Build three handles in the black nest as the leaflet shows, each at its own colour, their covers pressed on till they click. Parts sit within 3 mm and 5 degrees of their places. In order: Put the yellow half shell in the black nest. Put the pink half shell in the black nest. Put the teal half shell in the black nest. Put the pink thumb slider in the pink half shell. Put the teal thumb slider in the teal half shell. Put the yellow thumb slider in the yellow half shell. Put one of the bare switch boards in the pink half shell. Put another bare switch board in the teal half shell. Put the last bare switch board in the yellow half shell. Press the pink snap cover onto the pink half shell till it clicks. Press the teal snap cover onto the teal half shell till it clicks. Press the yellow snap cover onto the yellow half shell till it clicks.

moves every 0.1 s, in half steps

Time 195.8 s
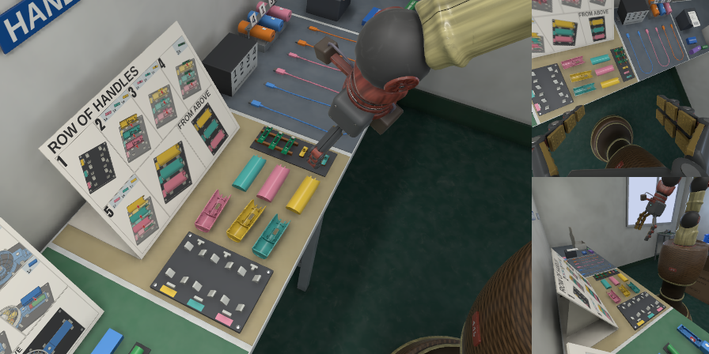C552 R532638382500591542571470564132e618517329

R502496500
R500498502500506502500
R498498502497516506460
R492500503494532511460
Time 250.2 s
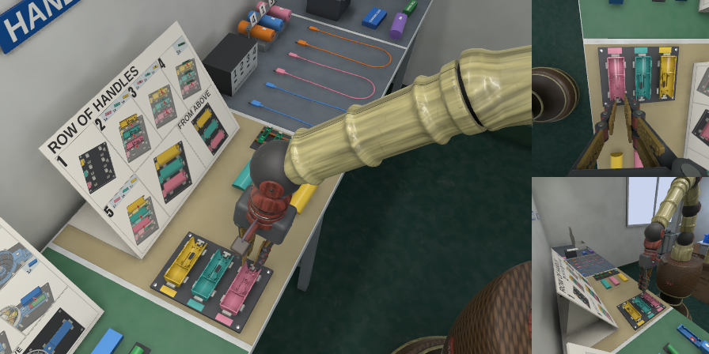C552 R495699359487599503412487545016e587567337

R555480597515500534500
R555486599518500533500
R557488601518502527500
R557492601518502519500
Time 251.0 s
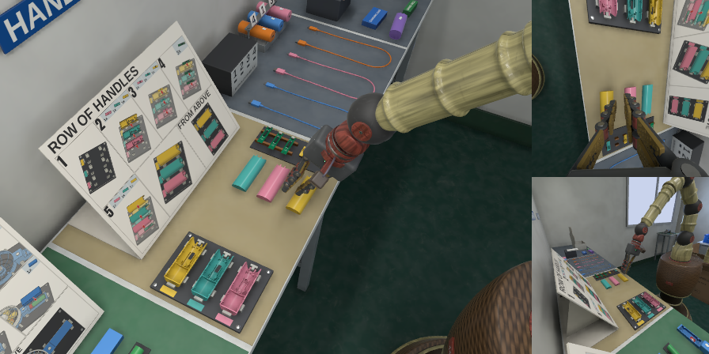C552 R519696403465591521418460541016e608560345

R561504599494502471500
R561506597487502466500
R558508593481502465500
R555512586478500467500
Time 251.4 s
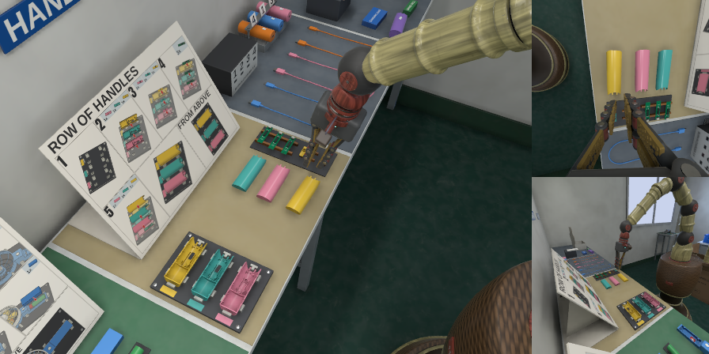C552 R531698422486598510412483544016e603564357

R545514569480500471500
R534516549483500475500
R521514525490500484500
R511514510
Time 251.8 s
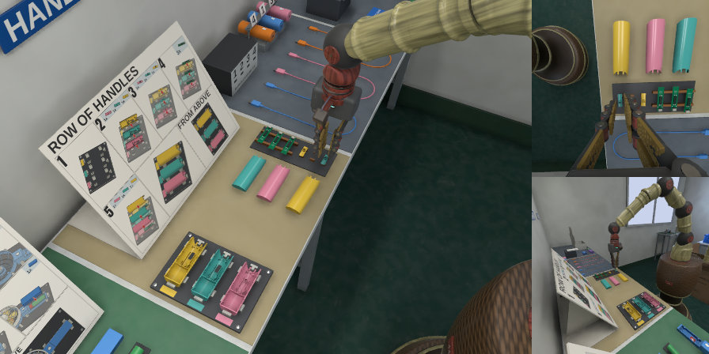C552 R537702431500600499411500545016e597571369

R504506501
hold
hold
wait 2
R501496496
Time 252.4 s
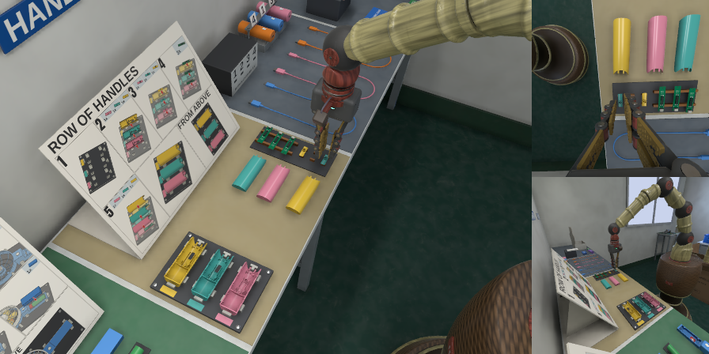C552 R537703432500600500411500545016e597572370

R501496494
hold
hold
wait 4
R500510498500502500500
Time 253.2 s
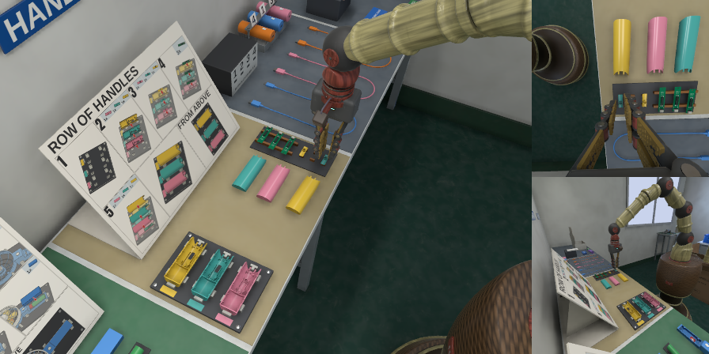C552 R537703431500600500411500545016e597572370

R500522498
R500528498
R500520498
R502510498
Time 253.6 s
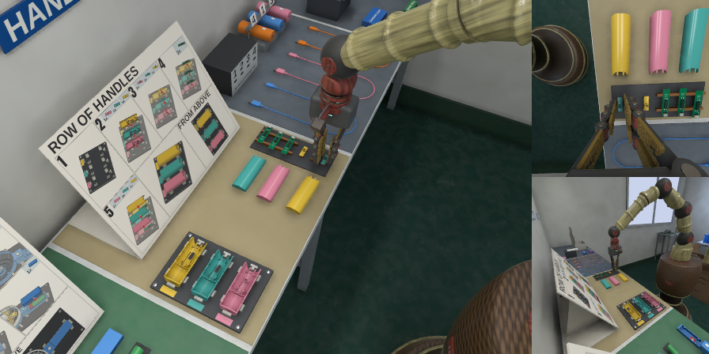C552 R537708431500600500411500545016e595574372

hold
hold
R502496498500500502492
hold
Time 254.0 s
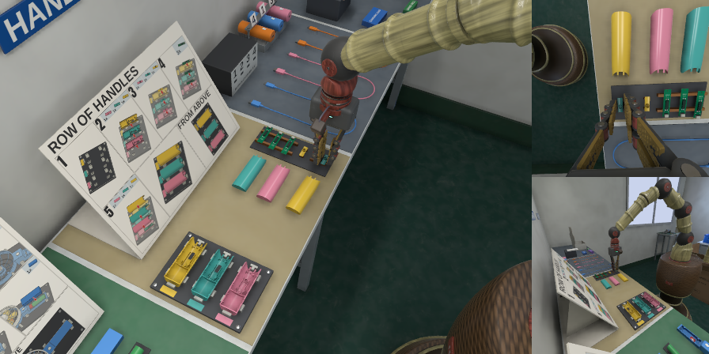C552 R537708431500600500411500545016e595574372

hold
hold
hold
hold
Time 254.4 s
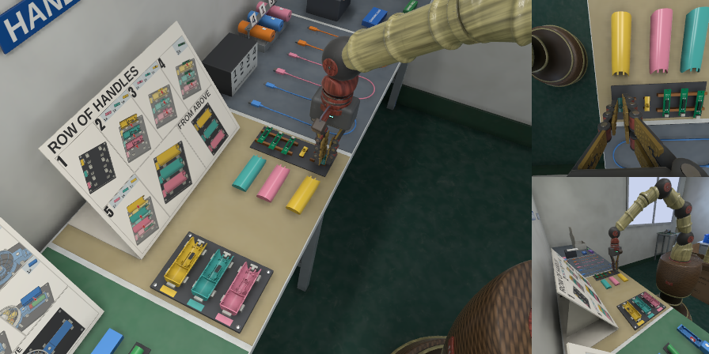C552 R537709431499600500411500546009e595574372

hold
hold
R499484496500500500497
R493472489502500500500
R480462473509500507500
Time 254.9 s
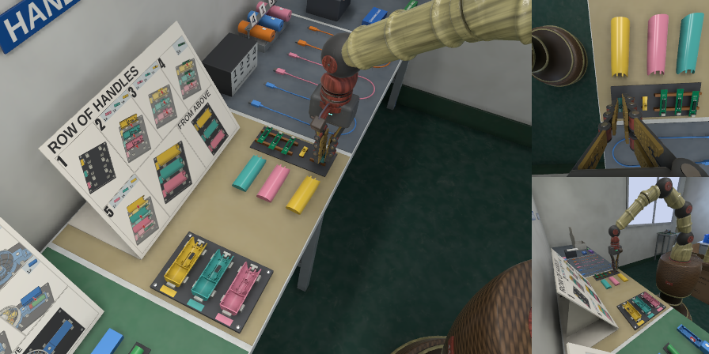C552 R536705430499600501411499545008e596573371

R464464451514500516500
R445466430519500525500
R432472420522500531500
R427480415520500533500
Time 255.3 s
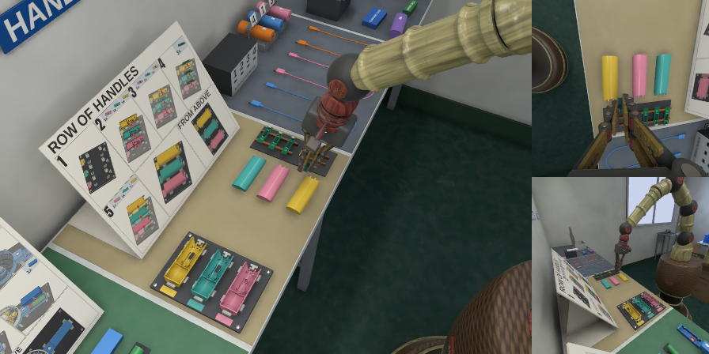C552 R526700418484598513413480544007e600566358

R427486413517500535500
R426490411512498532500
R426490411506498527500
R428492411498498518500
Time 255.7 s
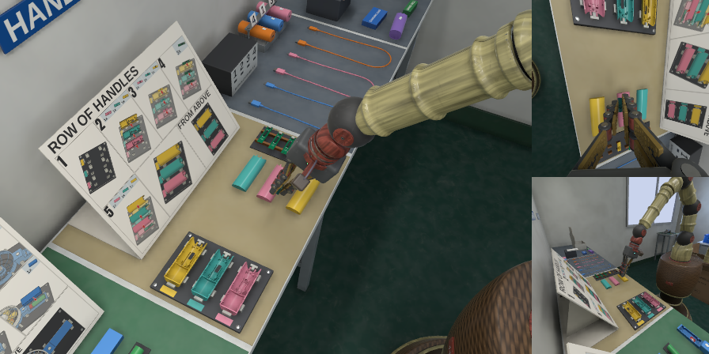C552 R509698398462590522420457541007e602563347

R428496411493498509500
R428500411488496496500
R428502411486498488500
R430502411483498477500
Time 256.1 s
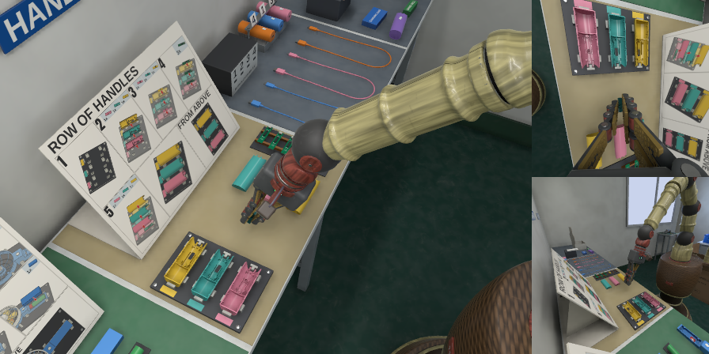C552 R494698380466593514418464543007e594565342

R433506412480498469500
R437508417481500465500
R442512423485500466500
R454512439488500468500
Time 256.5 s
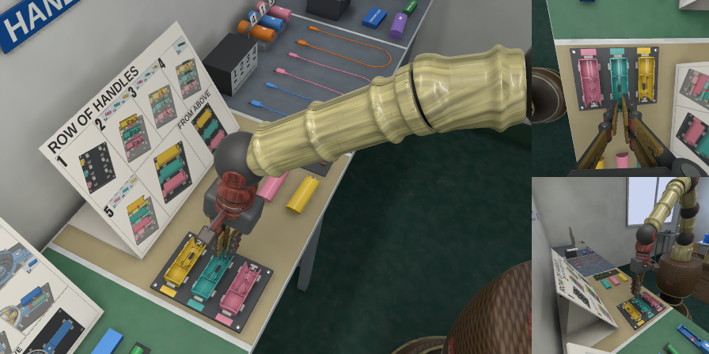C552 R481701363490599503412490546007e577573340

R468514455492500473500
R481514475494500485500
R493514489
hold
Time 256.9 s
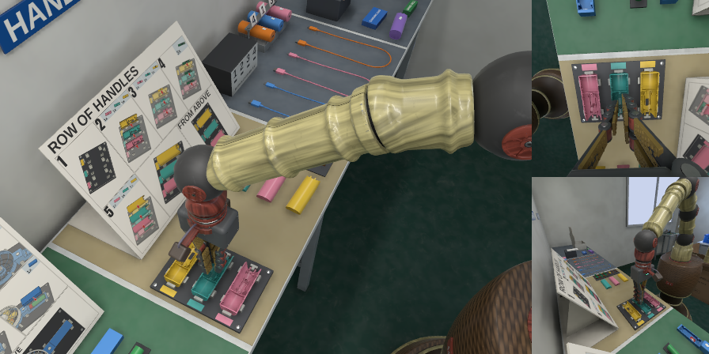C552 R477704358500600500411500546007e567581339

R504500501
hold
hold
hold
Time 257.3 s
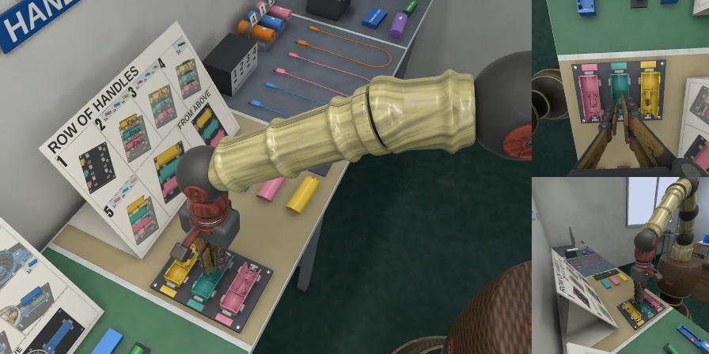C552 R478705358500600500411500546007e567581339

hold
R503496505
hold
hold
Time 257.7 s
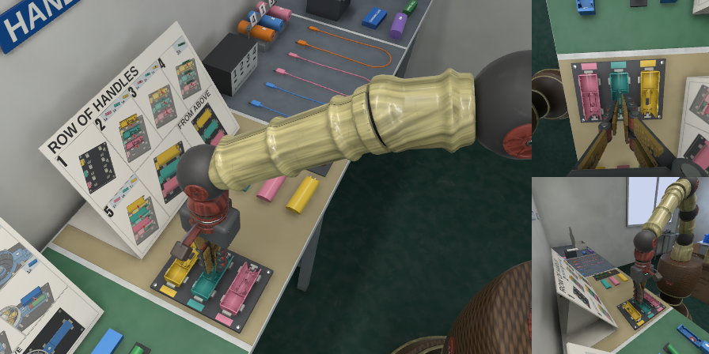C552 R478705359499600500411500546007e567581339

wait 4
R502504500
R502510500500498500504
hold
R502502502500500500500
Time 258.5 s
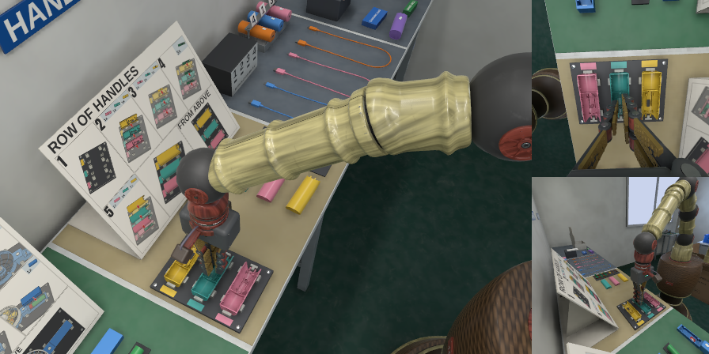C552 R478706359500600500411500545007e566582339

hold
hold
hold
R502498500
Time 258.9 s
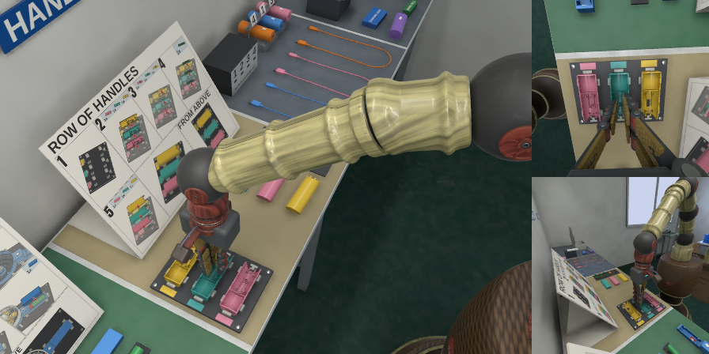C552 R478706359500600500411500545011e566582339

hold
hold
hold
R504486503
